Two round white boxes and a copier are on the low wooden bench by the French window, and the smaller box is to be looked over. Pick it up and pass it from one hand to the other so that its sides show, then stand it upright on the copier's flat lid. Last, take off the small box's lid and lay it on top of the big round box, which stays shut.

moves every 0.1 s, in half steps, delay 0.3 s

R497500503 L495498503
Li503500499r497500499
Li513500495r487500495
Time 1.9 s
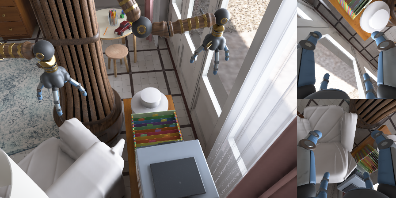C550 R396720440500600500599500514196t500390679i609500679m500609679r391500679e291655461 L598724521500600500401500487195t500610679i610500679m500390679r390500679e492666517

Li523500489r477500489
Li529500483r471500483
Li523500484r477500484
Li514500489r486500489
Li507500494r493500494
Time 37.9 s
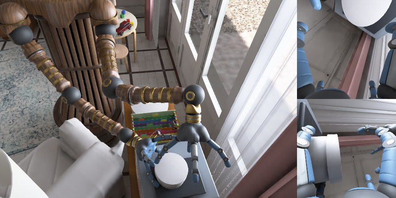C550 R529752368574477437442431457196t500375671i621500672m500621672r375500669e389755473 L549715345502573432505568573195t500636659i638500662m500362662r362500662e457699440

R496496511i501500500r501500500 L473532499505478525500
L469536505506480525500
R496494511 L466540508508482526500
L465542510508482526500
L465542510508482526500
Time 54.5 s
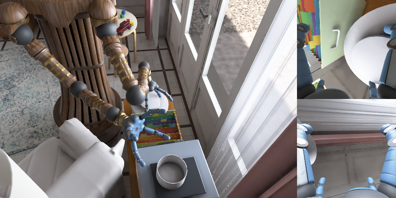C550 R513722380574477437442431457196t500371666i629500666m500629666r371500666e392770499 L518826515529579446411544516195t500635661i635500663m500366663r363500662e485734458

L514444502498500499500e509464490
L517446506e507470492
L519452506e504476493
L515466505e504480495
L509478503
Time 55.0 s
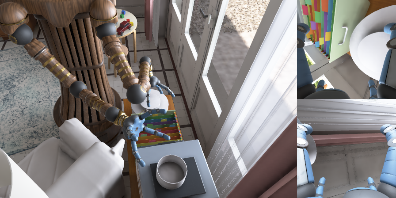C550 R513721380574477437442431457196t500371666i629500666m500629666r371500666e392770499 L521812516529579446411544516195t500635661i635500663m500366663r365500663e487728456

L503490503
L501498503
hold
hold
hold
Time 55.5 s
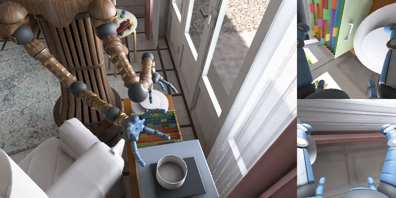C550 R513722380574477437442431457196t500371666i629500666m500629666r371500666e392770499 L524807516529579445411544516195t500635661i635500663m500366663r365500663e489726456

hold
hold
hold
hold
hold
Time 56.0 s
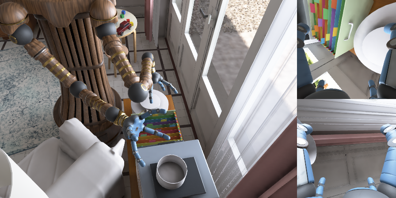C550 R513722380574477437442431457196t500371666i629500666m500629666r371500666e392770499 L524807516529579445412544516195t500635661i635500663m500366663r365500663e489726456

hold
hold
hold
hold
hold
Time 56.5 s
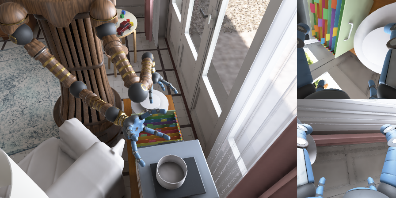C550 R513722380574477437442431457196t500371666i629500666m500629666r371500666e392770499 L524807516529579445412544516195t500635661i635500663m500366663r365500663e489726456

done
